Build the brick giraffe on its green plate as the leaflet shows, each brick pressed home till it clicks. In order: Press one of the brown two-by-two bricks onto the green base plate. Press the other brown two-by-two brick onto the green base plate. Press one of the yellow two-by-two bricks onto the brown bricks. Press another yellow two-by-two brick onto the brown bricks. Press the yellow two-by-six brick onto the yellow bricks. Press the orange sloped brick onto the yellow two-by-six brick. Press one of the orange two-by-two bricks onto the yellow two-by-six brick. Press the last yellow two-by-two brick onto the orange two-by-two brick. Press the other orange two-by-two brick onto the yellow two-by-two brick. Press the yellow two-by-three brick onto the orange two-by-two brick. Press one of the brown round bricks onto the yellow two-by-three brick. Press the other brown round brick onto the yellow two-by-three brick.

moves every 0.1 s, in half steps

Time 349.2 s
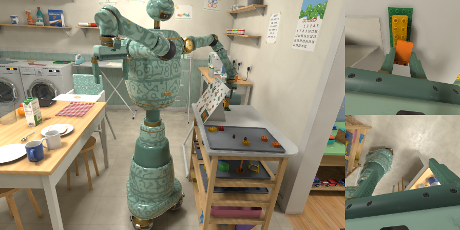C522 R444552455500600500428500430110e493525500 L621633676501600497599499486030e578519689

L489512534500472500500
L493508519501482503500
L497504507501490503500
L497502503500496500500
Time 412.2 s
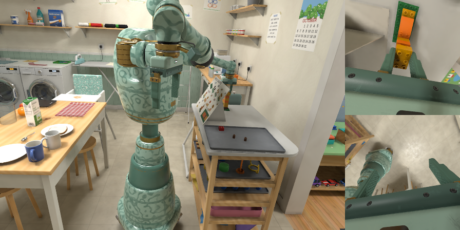C522 R497552400500600500458500409110e528525458 L619621671502600498600497497030e549546658

L500506500500502500500
L500506500
L497508501
L497510501
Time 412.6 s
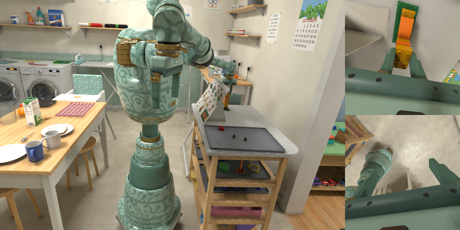C522 R497552400500600500458500409110e528525458 L619623671503600497600497496030e550547658

L498512499
L498516499
L498520499
L498524499
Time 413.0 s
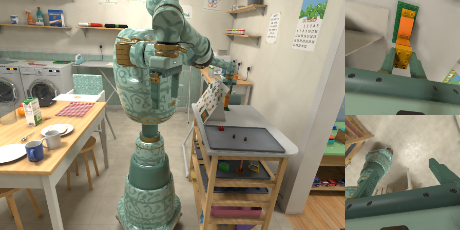C522 R497552399500600501458501409110e528525458 L619623671503600498600497496030e550547657

L498522499
L498514499
L498510499
L498508499
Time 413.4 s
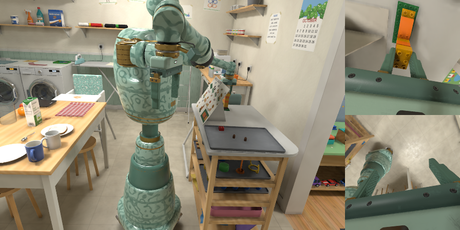C522 R497552400500600500458500409110e528525458 L619623671503600498600497496030e550547658

hold
hold
L498502499
L498496499
L500492500
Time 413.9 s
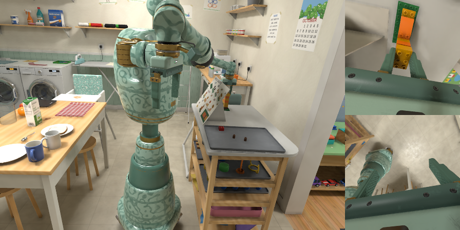C522 R497552400500600500458500409110e528525458 L619622671502600498600498496030e549546658

L500490500
hold
hold
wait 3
L497498501
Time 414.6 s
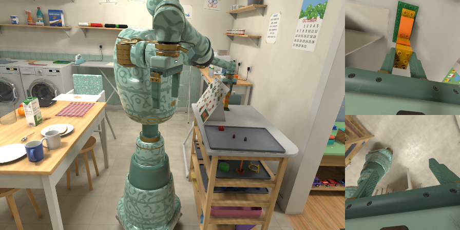C522 R497552400500600500458500409110e528525458 L619621671502600498600498496030e549546658

hold
hold
hold
L498500499
L498502499
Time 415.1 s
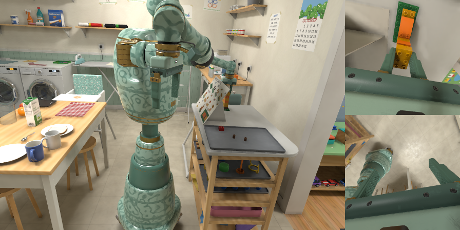C522 R497552400500600500458500409110e528525458 L619621671502600497600498496030e549546658

L497504501
L497508501
L498510499
L500512500
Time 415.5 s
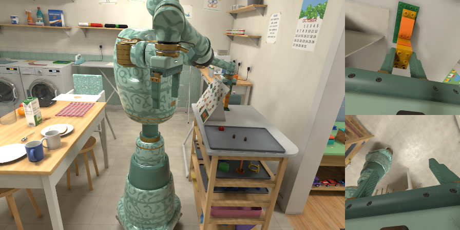C522 R497552400500600500458500409110e528525458 L619623671503600498600497496030e549546658

L500514500
L498518499
L498522499
L498524499
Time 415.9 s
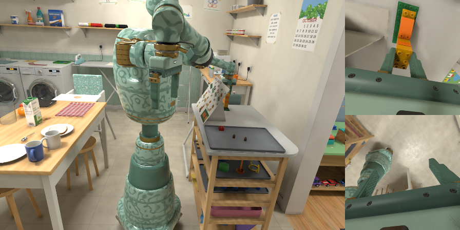C522 R497552399500600501458501409110e528525458 L619623671504600498600496496030e549547658

L498516499
L498510499
L498508499
hold
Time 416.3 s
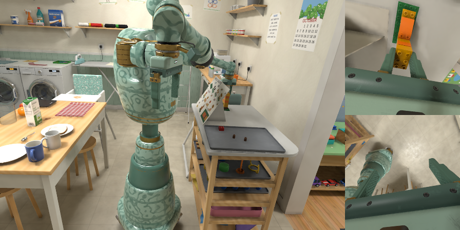C522 R497552400500600500458500409110e528525458 L619623671503600498600497496030e549546658

hold
L498500499
L498494499
L500492500
L500490500
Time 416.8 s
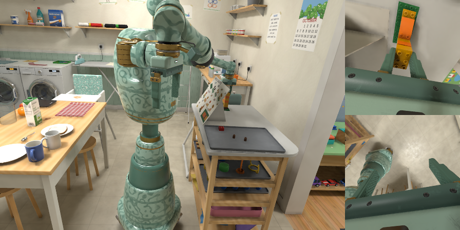C522 R497552400500600500458500409110e528525458 L619622671502600498600498496030e549546658

hold
hold
hold
L500500500500498500500
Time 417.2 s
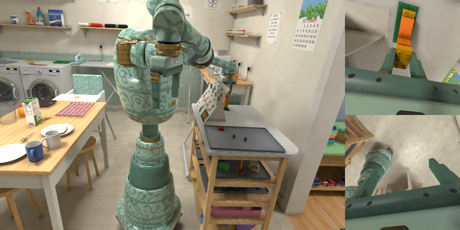C522 R497552400500600500458500409110e528525458 L619621671502600498600498496030e549545658

hold
L501502498
hold
L500504500
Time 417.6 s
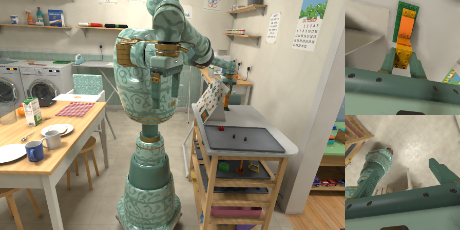C522 R497552400500600500458500409110e528525458 L619622671502600498600498497030e549546658

L498506499
L498510499
L498512499
L500512500
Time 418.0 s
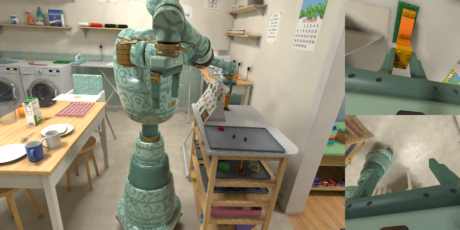C522 R497552400500600500458500409110e528525458 L619623671503600498600497497030e549547658

L500516500
L500518500
L498516499
L498508499
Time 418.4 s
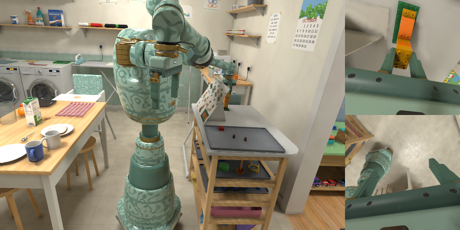C522 R497552399500600501458501409110e528525458 L619624671503600498600497497030e550548657

L498502499
L500500500
hold
hold
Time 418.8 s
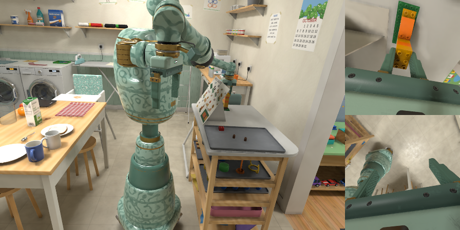C522 R497552400500600500458500409110e528525458 L619624671503600498600497497030e550547658

hold
L498500499500500500527
hold
hold
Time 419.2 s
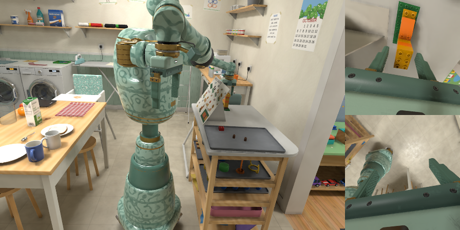C522 R497552400500600500458500409110e528525458 L619624671503600498600497497057e549547658

hold
L499494502
L499478502
L501458498500500500472
